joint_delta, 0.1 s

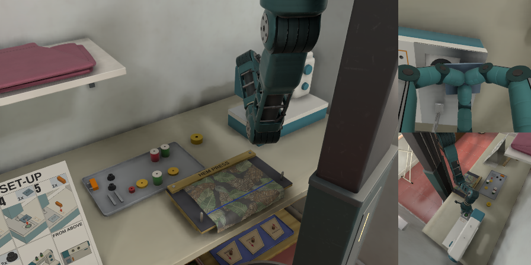R joints 44 13 108 -42 -109 -116, 296 -301 100, 0 1 -100, 59 81 1, 5, tips 0 -9 134, 7 4 136, -13 7 136. Torso joints 677. Base. Camera -260 671 771, 56 -62 -55, -75 -66 -2

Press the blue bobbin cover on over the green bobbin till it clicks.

R533530443496508539495t500502499i493496494m508496495 B500500500
